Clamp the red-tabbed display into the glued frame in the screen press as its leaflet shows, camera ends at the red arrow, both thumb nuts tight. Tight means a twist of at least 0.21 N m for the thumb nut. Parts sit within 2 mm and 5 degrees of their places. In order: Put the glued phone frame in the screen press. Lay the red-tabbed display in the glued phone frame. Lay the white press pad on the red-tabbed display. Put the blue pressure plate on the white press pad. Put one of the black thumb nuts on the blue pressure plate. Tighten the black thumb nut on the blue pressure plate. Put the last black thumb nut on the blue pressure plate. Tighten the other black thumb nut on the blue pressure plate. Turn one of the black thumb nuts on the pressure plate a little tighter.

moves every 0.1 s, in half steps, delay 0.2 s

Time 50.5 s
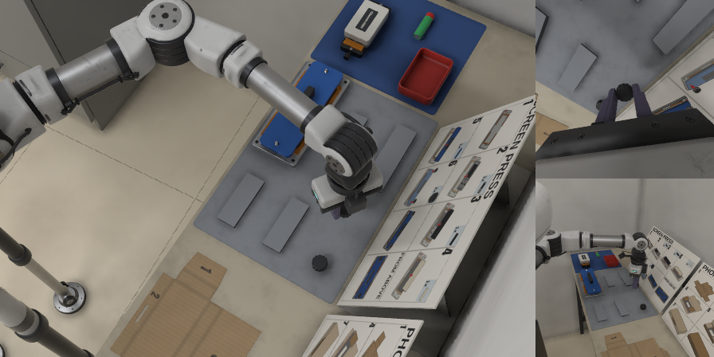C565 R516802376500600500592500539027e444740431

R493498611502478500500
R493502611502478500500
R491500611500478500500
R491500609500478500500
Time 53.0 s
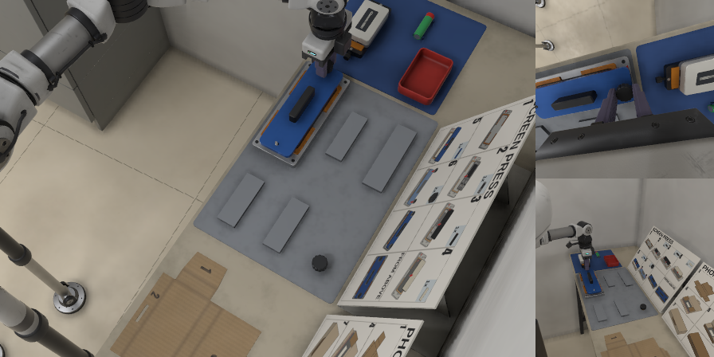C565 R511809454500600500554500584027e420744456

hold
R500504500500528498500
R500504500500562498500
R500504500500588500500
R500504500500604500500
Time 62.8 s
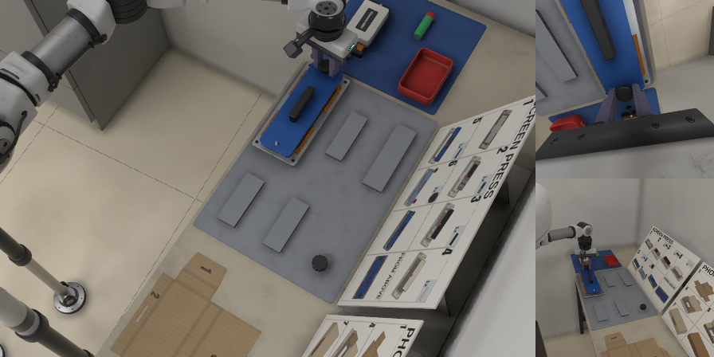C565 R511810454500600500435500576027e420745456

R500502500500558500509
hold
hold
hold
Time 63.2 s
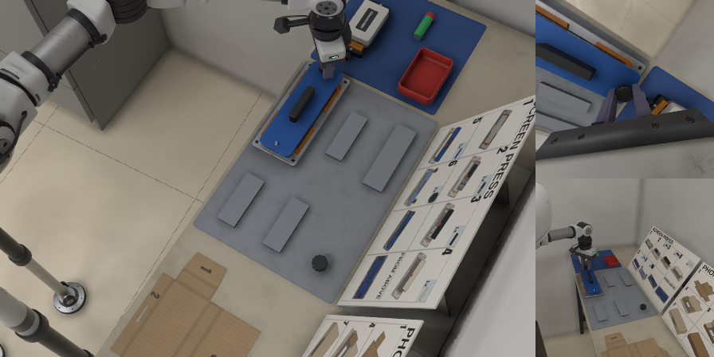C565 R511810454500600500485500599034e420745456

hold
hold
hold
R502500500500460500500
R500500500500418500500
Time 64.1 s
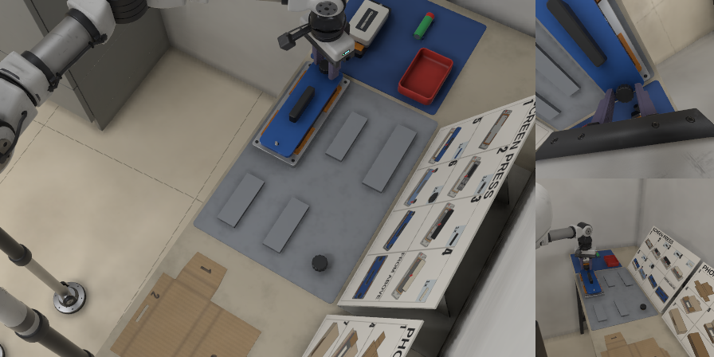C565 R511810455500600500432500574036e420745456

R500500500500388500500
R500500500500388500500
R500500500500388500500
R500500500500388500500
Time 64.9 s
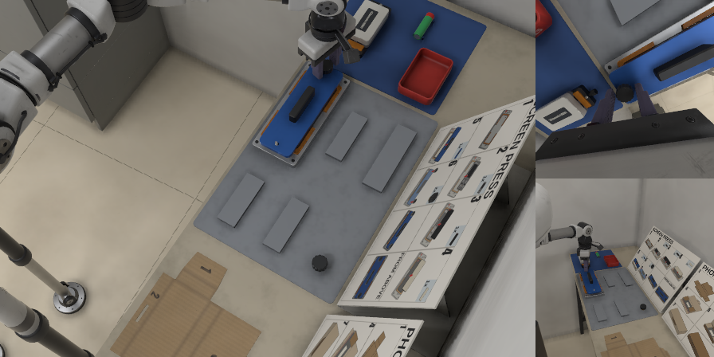C565 R511810455499600500433500425036e421743456

R500500500500388498500
R500498500500388500500
R500498500500388502500
R500500500500388500500
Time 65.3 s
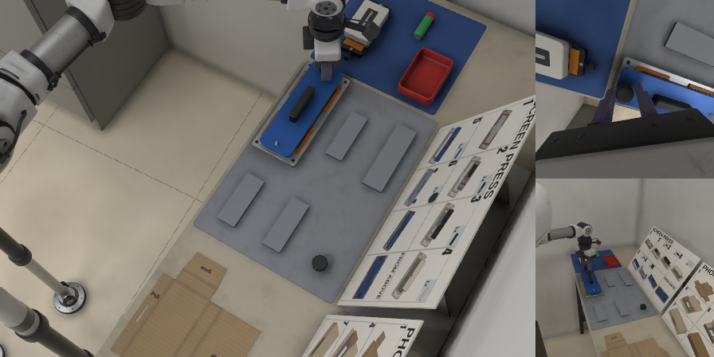C565 R511810454500600500510500401036e420743456

R500500500500388500500
R500500500500388500500
R500500500500388500500
R500500500500388500500
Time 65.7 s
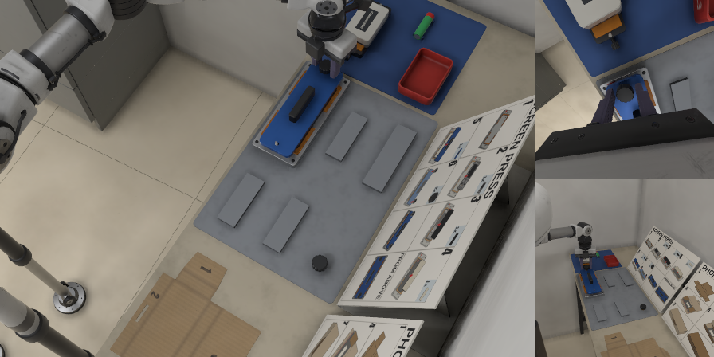C565 R511810455500600500581500441036e420742456

R500500500500388500500
R500500500500388500500
R500500500500388500500
R500500500500388500500
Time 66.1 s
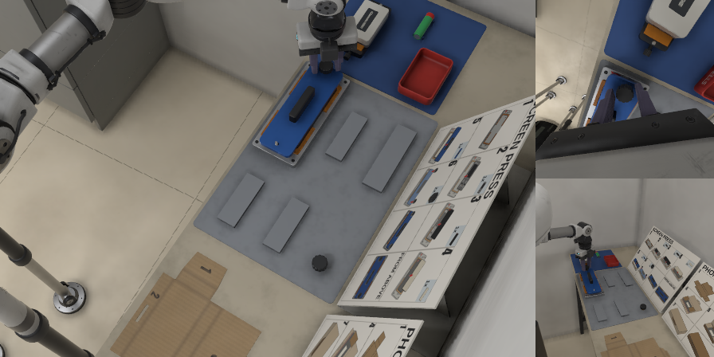C565 R511810455500600500598500520036e420741456

R500500500500394500500
R500500500500406500484
R500500500500442500500
R500500498500488500500
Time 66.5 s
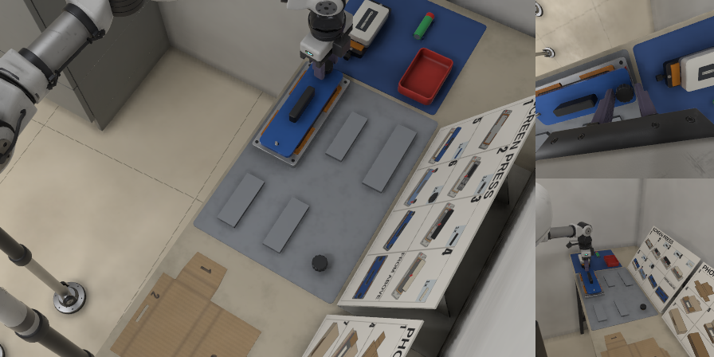C565 R511810455500600500547500588036e421739456

R500500498500538500500
R500500500500578500500
R500500500500600500500
R500500500500608500500
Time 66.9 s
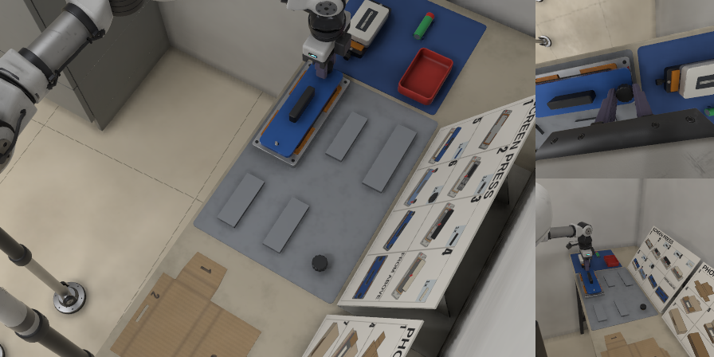C565 R511810454500600500564500577028e420739456

R500500500500612500500
R500500500500612500490
R500500500500612500500
R500500500500612500500
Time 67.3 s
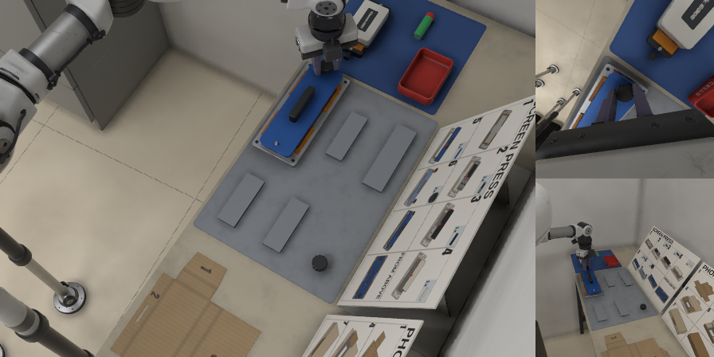C565 R511810454500600500599500516028e420740456

R500500500500612500500
R500500500500612500500
R500500500500612500500
R500500500500612500500
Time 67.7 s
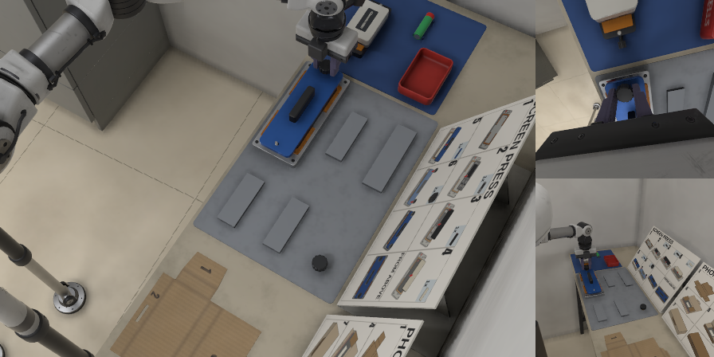C565 R511810454500600500578500438028e420741456

R500500500500612500500
R500500500500612500500
R500500500500614500500
R500500500500614500500
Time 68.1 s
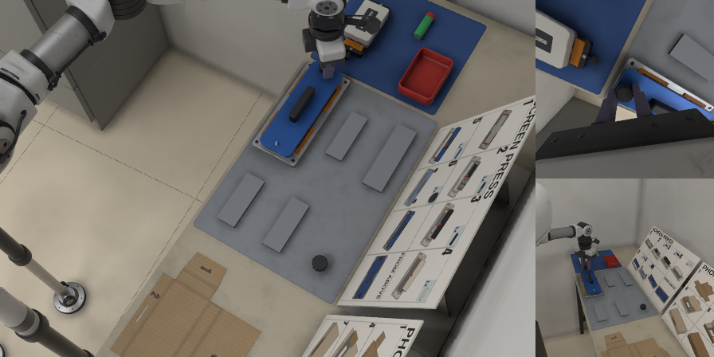C565 R511810454500600500507500400028e420742456

R500500500500612500500
R500500500500612500500
R500500500500612500500
R500500500500612500500
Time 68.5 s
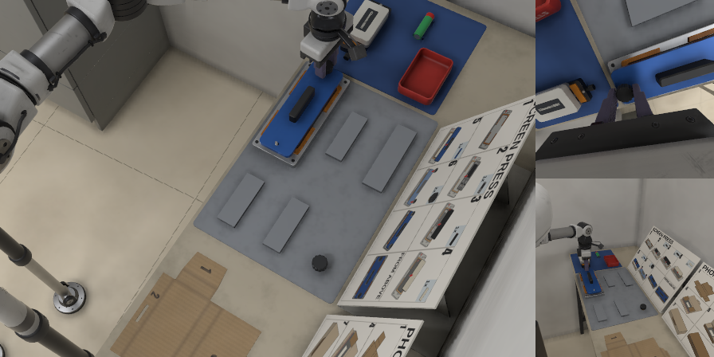C565 R511810454500600500431500428028e420742456

R500500500500612500500
R500500500500612500500
R500500500500612500500
R500500500498612500500
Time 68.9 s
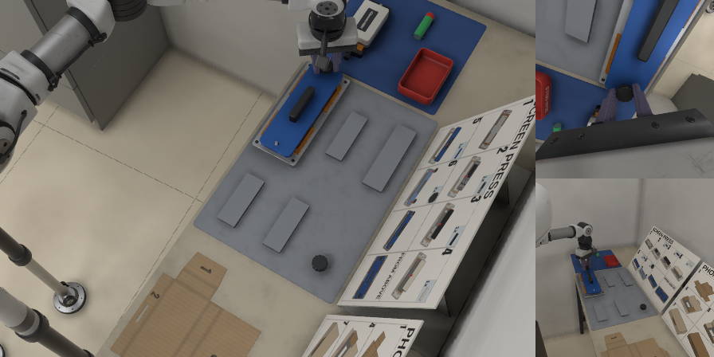C565 R511810454500600500400500503028e420743456

R500500500498612500500
R500500500500612500500
R500500500500606500500
R500500500500594500515
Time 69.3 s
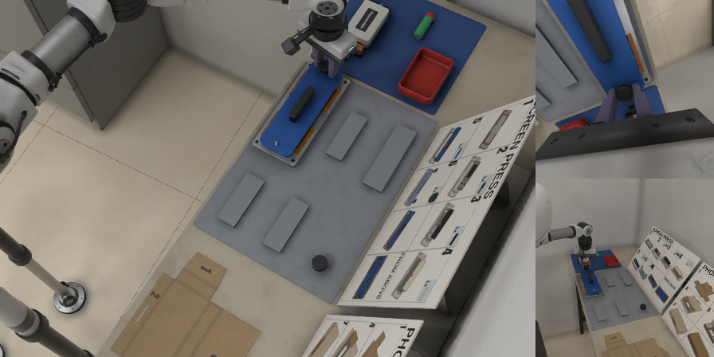C565 R511810454499600500435499576028e421743456

R500500500500558500508
hold
hold
hold
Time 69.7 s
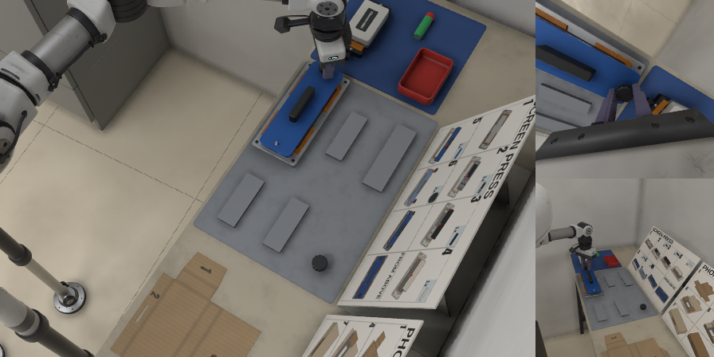C565 R511810454500600501485499599039e420744456

hold
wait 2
R500500500498460500500
R500500500500418500500
R500500500500398500500
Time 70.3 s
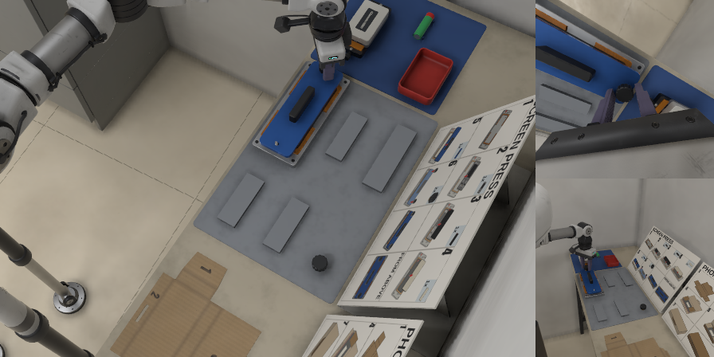C565 R511810454499600501484499599036e420744456

R500500500500392500500
R500500500500388500500
R500500500500388500500
R500500500500388500500
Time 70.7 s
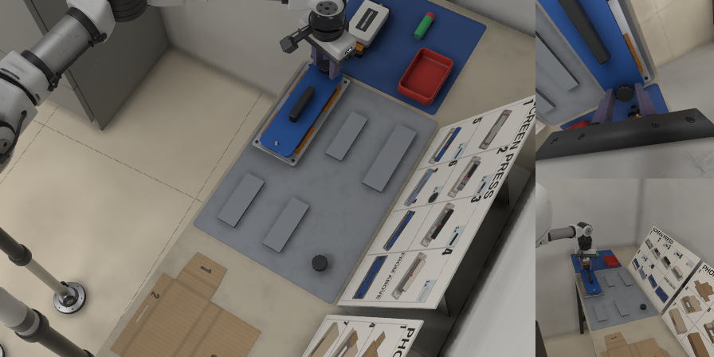C565 R511810454500600500425500566036e420743456

R500500500500388500500
R500500500500388500500
R500500500500388500500
R500500500500388500500
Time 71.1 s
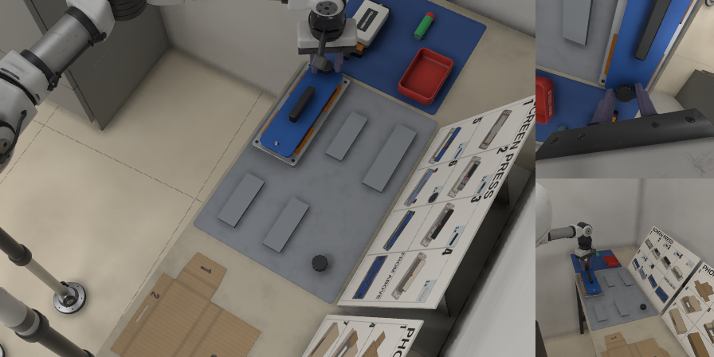C565 R511810455500600500401500488036e420742456

R500500500500388500500
R500500500500388500500
R500500500500388500500
R500500500500388500500
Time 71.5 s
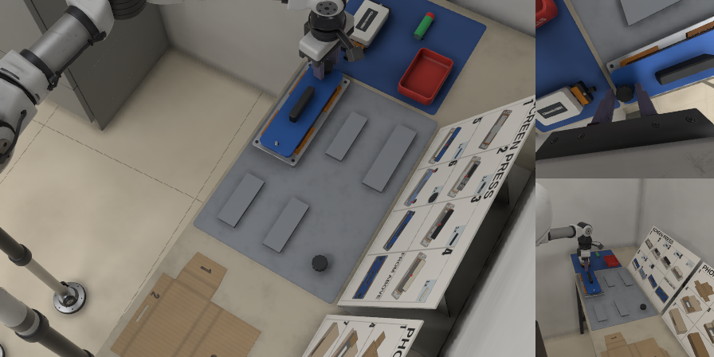C565 R511810454500600500442500419036e420742456

R500500500500388500500
R500500500500388500500
R500500500500388500500
R500500500500388500500
